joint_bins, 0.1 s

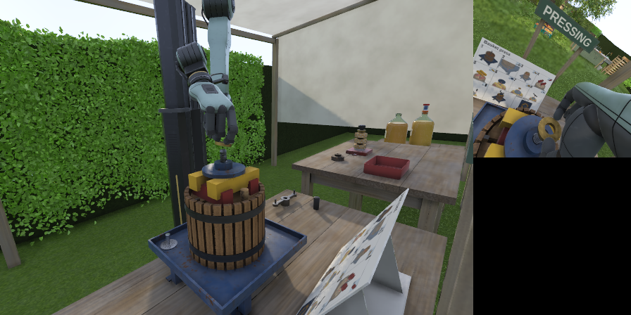R joints 85 4 117 22 -91 -32, 217 -453 397, 0 0 -100, 70 -72 0, 22, tips 23 28 129, 23 85 130, 8 54 76, -13 52 67. Torso joints 828. Base. Camera 412 -1020 519, -25 93 -26, 97 25 -3

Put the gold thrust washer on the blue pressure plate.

132 130 123 136 127 128 16 128 128 128 128 128 128 128 128 128 128 128 128 128 128 128 128
